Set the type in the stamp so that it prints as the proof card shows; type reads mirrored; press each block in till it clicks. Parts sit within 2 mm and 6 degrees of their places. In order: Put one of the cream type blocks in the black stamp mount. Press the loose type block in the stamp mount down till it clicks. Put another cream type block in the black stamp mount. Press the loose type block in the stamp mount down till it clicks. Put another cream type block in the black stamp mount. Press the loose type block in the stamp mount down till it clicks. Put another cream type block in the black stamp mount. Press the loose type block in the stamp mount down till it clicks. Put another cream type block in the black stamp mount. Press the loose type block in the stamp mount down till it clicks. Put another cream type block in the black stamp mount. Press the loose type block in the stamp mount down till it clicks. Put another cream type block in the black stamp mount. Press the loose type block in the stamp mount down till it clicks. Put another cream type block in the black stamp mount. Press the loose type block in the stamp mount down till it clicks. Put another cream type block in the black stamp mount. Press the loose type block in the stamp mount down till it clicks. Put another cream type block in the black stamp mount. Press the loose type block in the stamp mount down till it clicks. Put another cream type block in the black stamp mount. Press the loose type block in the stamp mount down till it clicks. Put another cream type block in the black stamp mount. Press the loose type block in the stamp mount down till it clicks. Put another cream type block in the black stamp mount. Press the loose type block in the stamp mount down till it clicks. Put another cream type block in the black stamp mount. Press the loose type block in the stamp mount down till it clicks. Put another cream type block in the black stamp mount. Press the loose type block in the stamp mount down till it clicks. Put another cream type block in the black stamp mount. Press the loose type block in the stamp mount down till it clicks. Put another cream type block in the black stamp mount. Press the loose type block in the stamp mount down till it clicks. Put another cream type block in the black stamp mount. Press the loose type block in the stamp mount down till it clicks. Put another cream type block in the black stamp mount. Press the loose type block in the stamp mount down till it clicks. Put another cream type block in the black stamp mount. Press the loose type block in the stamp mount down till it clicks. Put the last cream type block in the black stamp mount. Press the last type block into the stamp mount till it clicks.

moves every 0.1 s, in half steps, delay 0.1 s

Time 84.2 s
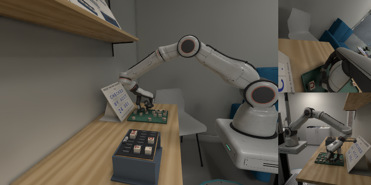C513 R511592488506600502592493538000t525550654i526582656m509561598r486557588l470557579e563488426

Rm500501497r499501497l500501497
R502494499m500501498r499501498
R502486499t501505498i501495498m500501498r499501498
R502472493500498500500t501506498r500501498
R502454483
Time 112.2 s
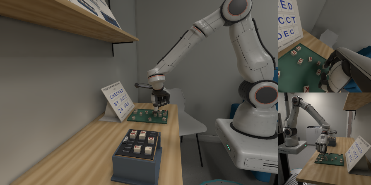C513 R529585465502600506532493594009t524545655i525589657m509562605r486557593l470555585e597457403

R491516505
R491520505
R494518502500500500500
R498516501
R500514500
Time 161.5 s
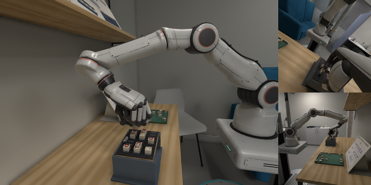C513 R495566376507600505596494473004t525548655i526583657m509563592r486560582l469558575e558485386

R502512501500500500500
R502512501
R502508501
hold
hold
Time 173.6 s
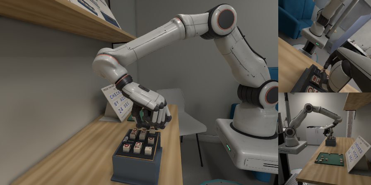C513 R511565367506600498596493475004t525548655i525583657m509564589r486561580l469559572e571472385

hold
hold
R503498503
hold
R503496503
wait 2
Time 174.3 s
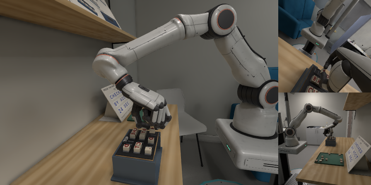C513 R511565367506600498596493474004t525548655i525583657m509564589r486561580l469559572e571472385

hold
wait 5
R504504501505498497500
R504510499511498495500
R502514499
R502512501
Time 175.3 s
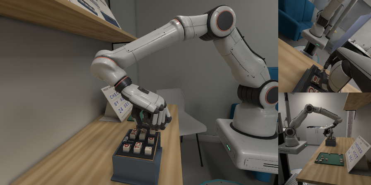C513 R512567367509600503597492475004t525548655i525583657m509564589r486561580l469559572e569473384

R505510503500500500500
R502508501
hold
hold
hold
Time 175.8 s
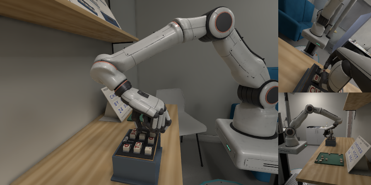C513 R512569367509600504597492475004t525548655i525583657m509564589r486561580l469559572e569474384

R504500501
R504502501
R502502499
R502506501
R502506501
R502508501
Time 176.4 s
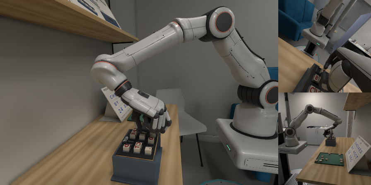C513 R512569367509600503597492475004t525548655i525583657m509564589r486561580l469559572e569474384

hold
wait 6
R504502501
R504498501
R502494501
R502492501
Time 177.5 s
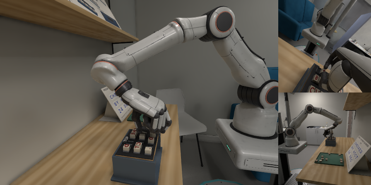C513 R512569367509600503597492475004t525548655i525583657m509564589r486561580l469559572e569474383

R502486501
R502482501
R502482501
R502486501
hold
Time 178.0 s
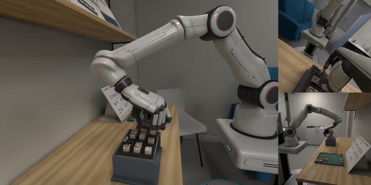C513 R512565367509600503597492475004t525548655i525583657m509564589r486561580l469559572e570473384

hold
hold
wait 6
R502504501
R502508501502500501500
R502510501
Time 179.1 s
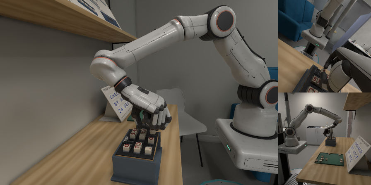C513 R512566367509600504597493475004t525548655i525583657m509564589r486561580l469559572e569473383

R502508501
R503508503
R503506503
R502502501
hold
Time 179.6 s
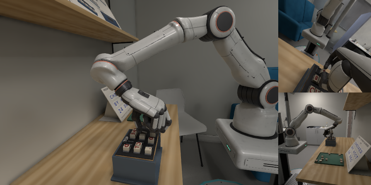C513 R512569367509600505597493475004t525548655i525583657m509564589r486561580l469559572e569474383

R502498501
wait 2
R502500501
R502502501
R502504501
R502504501
R502506501
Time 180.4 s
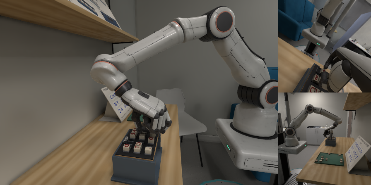C513 R512569367508600505597493475004t525548655i525583657m509564589r486561580l469559572e569474383

R502508501
hold
hold
hold
hold
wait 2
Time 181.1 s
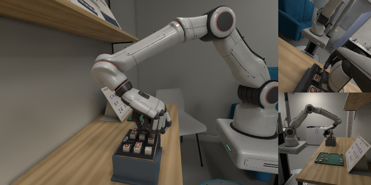C513 R512569367508600505597494475004t525548654i525584658m509564589r486561580l469559572e569474383

hold
R504502501
R504498501
R504494501
R502490501
R502484501
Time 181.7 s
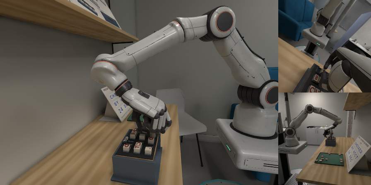C513 R512569367508600505597493475004t525548655i525583658m509564589r486561580l469559572e569474383

R502482501
R502484501
R502488501
R502492501
hold
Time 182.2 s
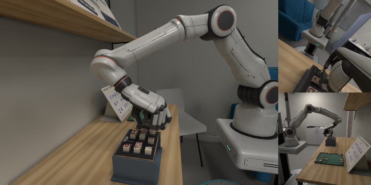C513 R512565367508600505597493475004t525548655i525583658m509564589r486561580l469559572e570473383

hold
hold
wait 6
R504504501503498497500
R504510501504498493500
R502512499
